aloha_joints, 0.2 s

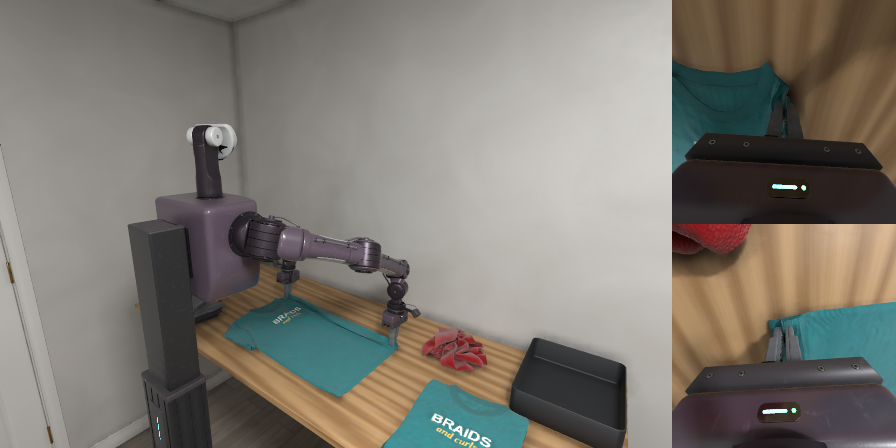R joints 73 29 -104 41 -69 8 16, 563 -332 29, -10 0 -99, -99 3 10, 4. L joints 76 18 -119 36 -64 20 23, 585 278 28, -10 0 -99, 99 -3 -10, 4. Torso joints 824. Base. Camera -476 -916 779, 75 62 -24, 64 -77 0
[1.332, 0.319, -2.080, 0.625, -1.113, 0.348, 0.399, 0.03, 1.267, 0.510, -1.822, 0.714, -1.199, 0.139, 0.281, 0.04, 0.824, 0.000, 0.000, 0.000]

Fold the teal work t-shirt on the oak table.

[1.333, 0.324, -2.077, 0.637, -1.114, 0.342, 0.402, 0.00, 1.266, 0.516, -1.821, 0.721, -1.198, 0.136, 0.281, 0.06, 0.824, 0.000, 0.000, 0.000]
